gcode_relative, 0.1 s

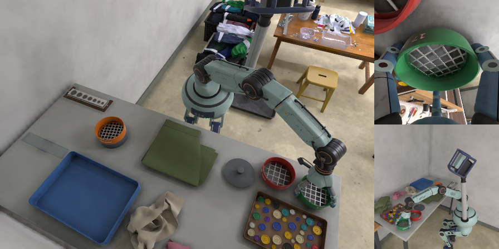R 463 554 28, 18 20 -96, -32 94 14, 135, tips 0 -75 148, 65 37 147, -67 38 147. Base. Camera 901 114 968, -56 -14 -82, -23 97 0

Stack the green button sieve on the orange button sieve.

G91 G1 X0.0 Y-0.1 Z10.3 A0.0 B0.0 C0.0 S120.0
